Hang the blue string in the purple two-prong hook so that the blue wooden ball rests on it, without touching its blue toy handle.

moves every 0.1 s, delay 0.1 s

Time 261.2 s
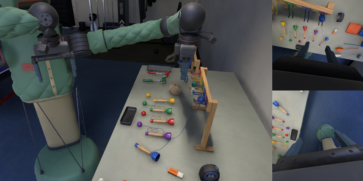C531 R425580408500600500408500460110e312535354 L545581418500600500482500402055e543558540

done
